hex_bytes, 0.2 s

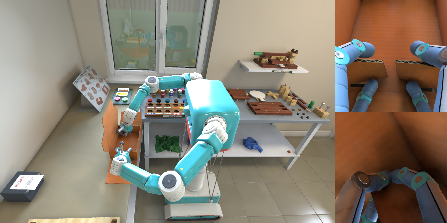R -261 860 919, -29 94 19, -20 -26 94, 1, tips 0 -6 123, 7 0 123, 0 8 121, -7 0 123. L -221 838 719, -9 55 83, 69 -56 45, 57, tips 0 37 123, 34 0 123, 0 -33 123, -37 0 122. Base. Camera 877, 3 58 81, 100 -5 0

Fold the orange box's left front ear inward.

800800800800800800FFF80080080080080080080080080080080080080E80E8507977207E38B48008008008008008008007F4802800800800800800800
